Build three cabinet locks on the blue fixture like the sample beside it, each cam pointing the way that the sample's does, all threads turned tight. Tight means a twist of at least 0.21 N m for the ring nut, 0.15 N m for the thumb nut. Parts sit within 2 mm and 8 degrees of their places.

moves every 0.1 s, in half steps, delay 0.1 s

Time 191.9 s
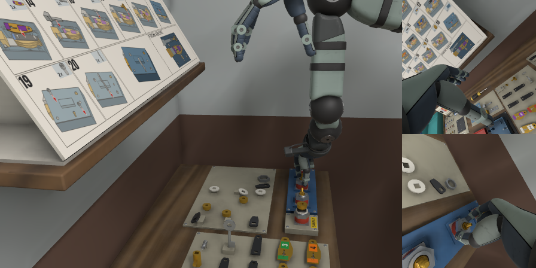C520 R561620480499600500500500600014t513522604i513559605m506537553r491536547e567507456 L527523389500600500600500492081t513510603i518411604m503411605r489410602e602459339

R503502497499604499500
R503500497499604499500
R503500497500604500500
R503500497500604500500
R503500497499604499500
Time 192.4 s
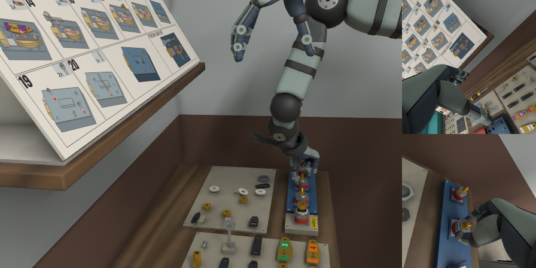C520 R561620480499600501583500556014t513522604i513559605m506537553r491536547e568512463 L527523389500600500600500492081t513510603i518411604m503411605r489410602e603459339

R503500497499604499500
R503500497500604500500
R503500497500598500500t501514496i502486496m500501500
R503500497500564500500t500505499i500495499m500501500
R503498497t500499500i500501500m500499500
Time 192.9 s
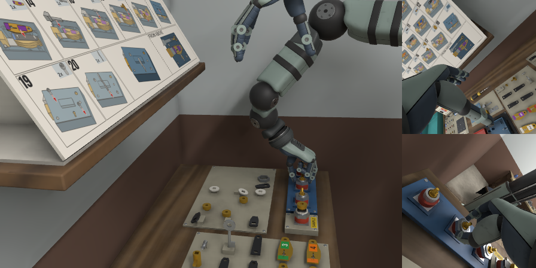C520 R561620480500600500596500473014t513522604i513559605m506537553r491536547e575521480 L527523389500600500600500492081t513510603i518411604m503411605r489410602e603459339

R501498496500466500500m500499500
R501498496499416501500i500501500
R501498496500394500500t500499500i500501500
R503496497500392500500t500498500i500502500
R504498499500392500500t499496500i500503500
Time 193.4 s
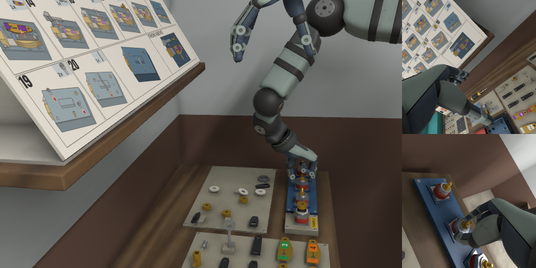C520 R561620480500600500598500522018t514519604i513562605m506537553r491536547e570517472 L526523389500600500600500492081t513510603i518411604m503411605r489410602e602459339

R503498500501392501500i500503500
R501498499501392501500
R501498499500392500500t499498500i500501500m500500505r500499504
R501498499500392500500i500499500m500499506r500498505
R501496499499394501500t500501500m500500509r500498508
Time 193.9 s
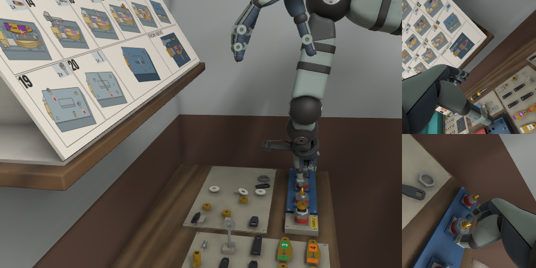C520 R561620480501600500532500595024t513515604i513565605m506537555r491535549e567509457 L527523389500600500600500492081t513510603i518411604m503411605r489410602e603459339

R501498499499392501500t500502500r500499505
R501498499500398503500t501508499i501494500m500501503r500500502
R501498499501434501500t500501500i500498500m500500501r500501501
R500498500501474501500t500505499i500495499
Rt499497500i499501500
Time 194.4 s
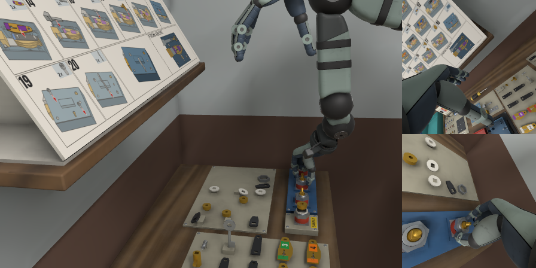C520 R562620480500600500454500589018t513519604i513562605m506537562r491534555e568506456 L527522389500600500600500492081t513510603i518411604m503411605r489410602e602459339

hold
Ri500502501
hold
R501498499500506500500
R501498499500514500500i500499500
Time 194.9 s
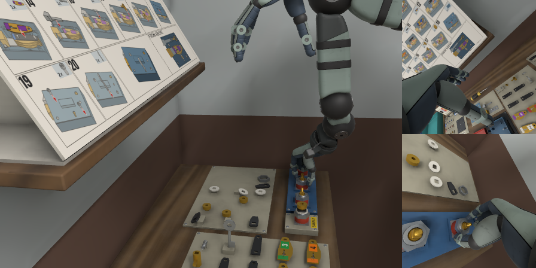C520 R561620480500600500454500589021t513517604i512563606m506536562r491534556e568506457 L527523389500600500600500492081t513510603i518411604m503411605r489410602e602459339

R501498499500516500500t500503501i500496500
Rt500504501i500494500
Rt500505500
Rt500502499i500496499
Rt500506498i501491498m500500499r500500499
Rt501512497i502485496m500500497r500500497
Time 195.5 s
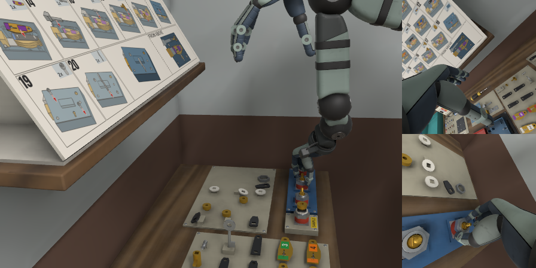C520 R561620480500600500461500592016t513520604i512560606m506536562r491534556e568506456 L527523389500600500600500492081t513510603i518411604m503411605r489410602e602459339

Rt502516496i503482495
Rm500500497
R501498496500520500500t501517495i503481494m500500497r500500498
R500500497500562500500r500500498
R500500497500582500500m500500497r500500498
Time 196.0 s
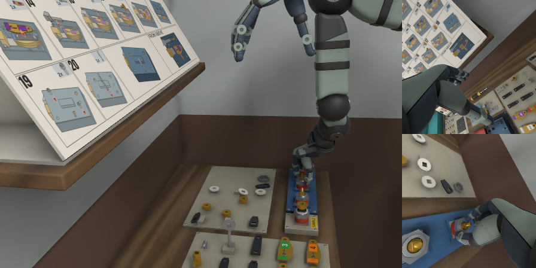C520 R561620480500600500473500596014t512522604i513559605m506536558r491534552e567506455 L527523389500600500600500492081t513510603i518411604m503411605r489410602e602459339

R501500496500566500500t503517495r500500498
R503502497500546500500
R503500497500538500500m500500498r500501498
R501500496500538500500
R501502496500538500500
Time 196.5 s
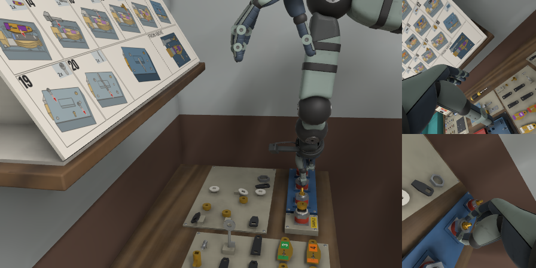C520 R561620480500600500525500597014t511522604i513559605m506536555r491535549e567508455 L527523389500600500600500492081t513510603i518411604m503411605r489410602e602459339

R503500497500536500500t505517495m500501499r500501498
R503500497500536500500
R503500497500538500500
R501500496500538500500
R503500497499536501500
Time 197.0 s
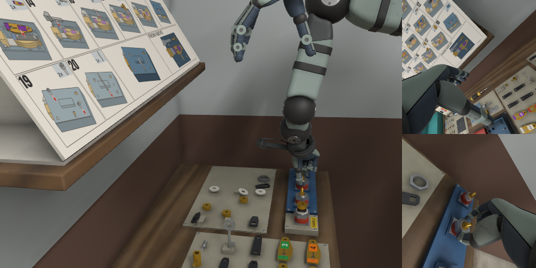C520 R561620480500600501556499583014t510522604i514559605m506537553r491536547e567510458 L527523389500600500600500492081t513510603i518411604m503411605r489410602e602459339

R503500497499538501500t508517495m500501499
R501500496500534500500
R500500497500524500500
R500500497500516500500
R500500497500512500500t511517495
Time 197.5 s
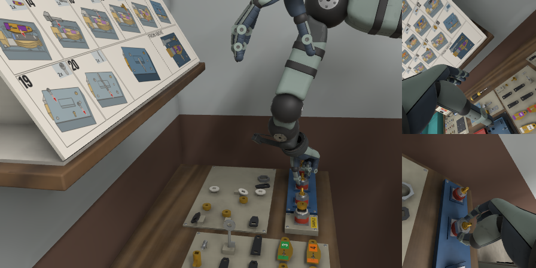C520 R561620480500600500577500564014t509522604i515558605m506538552r491536547e568512462 L527523389500600500600500492081t513510603i518411604m503411605r489410602e602459339

R500500497500512500500
R500500497500514500500
R500500497500514500500t512517495i500481494
R501498499500498500500
Rt513518495
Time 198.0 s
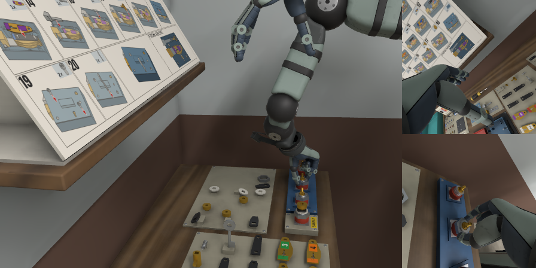C520 R561620480500600501583499556015t509522604i514558605m506538552r491536547e568513463 L527523389500600500600500492081t513510603i518411604m503411605r489410602e602459339

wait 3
Rt509514497i501486497
Rt503505499i500495499
Rt500499500i500501500
hold
hold
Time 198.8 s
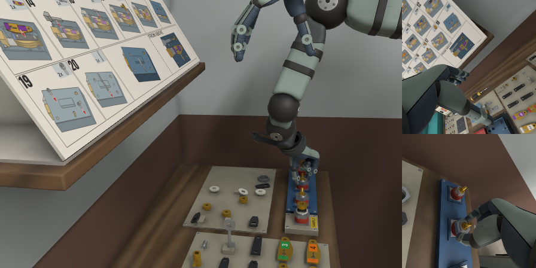C520 R561620480500600500581499559017t509520604i513560606m506538552r491536547e568513463 L527523389500600500600500492081t513510603i518411604m503411605r489410602e602459339

Rt501499500i500500499
Rt500497500i500502500
Rt501493500i500505500m500499503r500499502
Rt502495500i500505500m500499505r500498505
Ri500503500r500498506
R501494499t502499500i500499500m500500505r500499505
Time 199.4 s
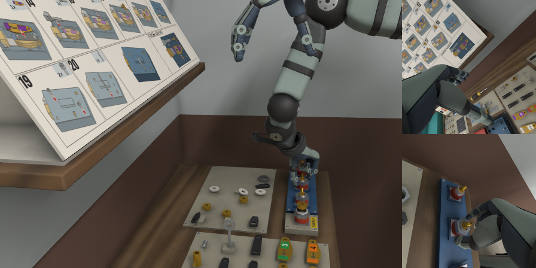C520 R561620480500600500581500558025t510514604i513565605m506537555r491535549e568513463 L527523389500600500600500492081t513510603i518411604m503411605r489410602e602459339

R501478499m499500505r500500504
R500460500500494500500t501499500i500499500
R486458511500470500500i500501500m500499503
R469466525500442500500
R457482534500420500500
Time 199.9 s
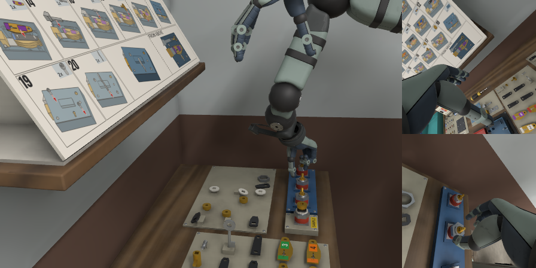C520 R558613482500600500571500570026t512513604i513565605m505537562r491534555e569507462 L527523389500600500600500492081t513510603i518411604m503411605r489410602e603459339

R452498536500408500500i500499500
R452510539500402500500t500501500
R453514538500400503500t500500501i499500500
R456520535500400503500i500501500
R462526532500402500500
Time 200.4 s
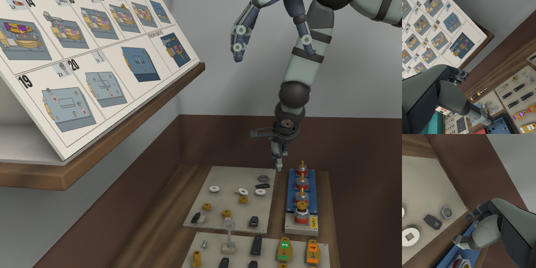C520 R545614492500600500491500600025t512513605i512565605m506536562r491534555e569503458 L527523389500600500600500492081t513510603i518411604m503411605r489410602e602459339

R472528525500402500500
R480524517500408503500
R491512508500442503500t500500499
hold
hold
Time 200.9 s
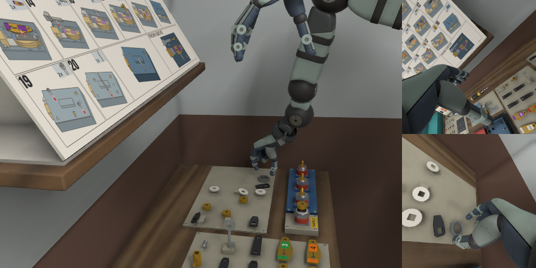C520 R539620498499600501427499569026t512513605i513566605m506536562r491534555e572505469 L527523390500600500600500492081t513510603i518411604m503411605r489410602e602459339

hold
hold
hold
R503500500
R503502500
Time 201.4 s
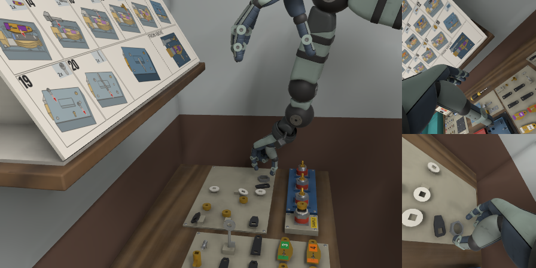C520 R539620498499600500427499569026t512513604i513566605m506536562r491534555e573505469 L527523389500600500600500492081t513510603i518411604m503411605r489410602e602459339

hold
hold
hold
hold
R501514501
R501528504
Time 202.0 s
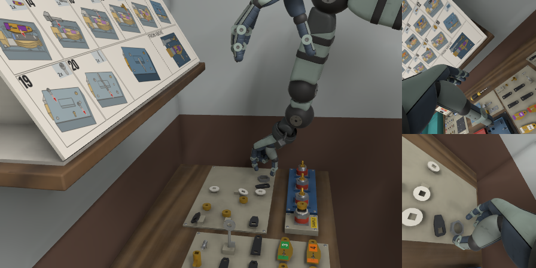C520 R539620498499600500427500569026t512513604i513566605m506536562r491534555e573505469 L527523389500600500600500492081t513510603i518411604m503411605r489410602e602459339

R501526504
R501518501t500502500i500498500
Rt500505500i500495500
hold
Ri500495500
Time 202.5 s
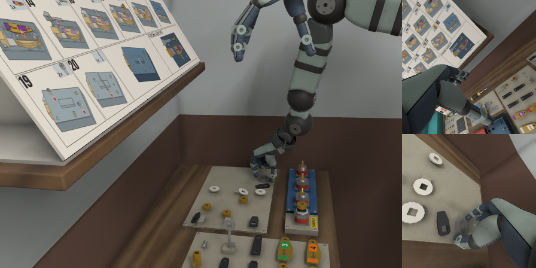C520 R539626499499600500427499569022t512515604i513564605m506536562r491534555e571511470 L527523389500600500600500492081t513510603i518411604m503411605r489410602e602459339

Rt500504500i500495500
Ri500495500
Rt500503500
Ri500495499
Rt501509498i502489497m500500498r500500498
Rt501515496i502483495m500500497
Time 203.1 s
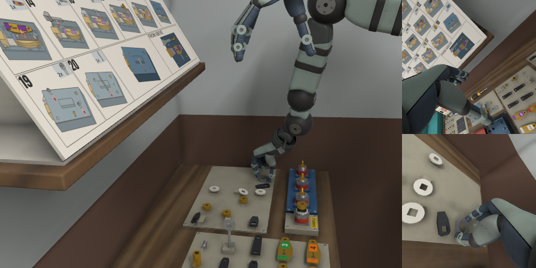C520 R539626499499600500427499569017t513519604i512560606m506536562r491534555e571511470 L527523389500600500600500492081t513510603i518411604m503411605r489410602e602459339

R501498499t501516496r500500498
R501488499t501516496i502484496m500500497r500500498
R503472497500496500500m500500497r500500498
R517450497500476500500r500500498
R535436499501456499500m500500497r500500498
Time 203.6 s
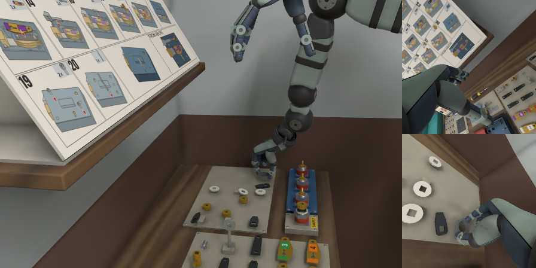C520 R539622498500600500425500566014t512520604i513557605m506536558r491534552e572508470 L526523389500600500600500492081t513510603i518411604m503411605r489410602e602459339

R565440500500448500500
R591454501499446499500m500500497r500500498
R600478502500444500500
R596498501499446501500t502517495m500501498r500501498
R564518499499464501500
